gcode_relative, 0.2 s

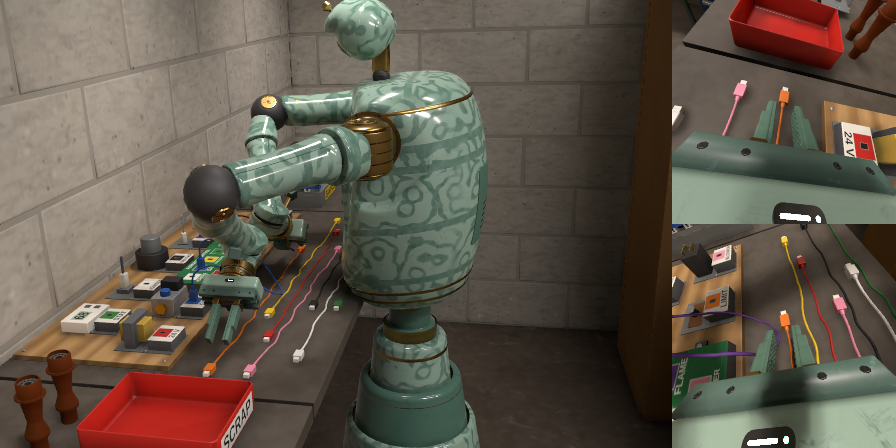R 305 -128 45, -4 -82 -57, -100 5 0, 23. L 309 408 47, 2 82 -57, 100 -2 1, 23. Base. Camera -165 1532 641, 20 -93 -31, -98 -20 -4

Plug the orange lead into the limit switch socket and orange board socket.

T1 G91 G1 X-1.9 Y-11.3 Z-5.1 A0.0 B-0.5 C1.0 S22.7
T2 G91 G1 X0.3 Y11.2 Z-5.6
